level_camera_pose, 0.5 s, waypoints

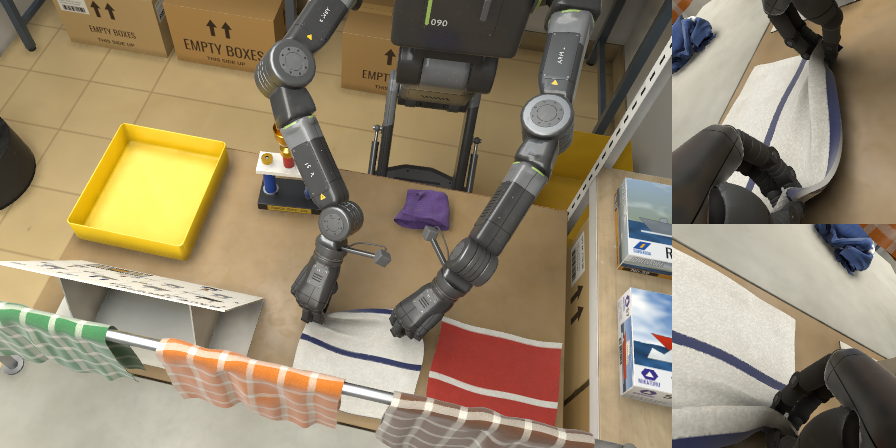R -21 1145 515, -1 100 -2, -49 -2 -87, 0, tips 17 41 122, 24 58 125, 5 55 124, -10 43 56, -22 42 51. L 159 1146 486, -1 100 -1, 86 2 51, 0, tips 19 -43 121, 25 -59 125, 6 -56 124, -10 -43 56, -22 -42 51. Base. Camera 1173, 1 84 54, 100 -1 0
R495786379499600498451498413000t500500500i500500500m500500500r500500500l500500500 L540786372499600499586502551000t500500500i500500500m500500500r500500500l500500500 B500500500

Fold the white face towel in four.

R496782381499600498451498413000t502523489i497483493m501489494l501499501 L541782374499600499587502550000t500477489i496517493m499513494r500501500
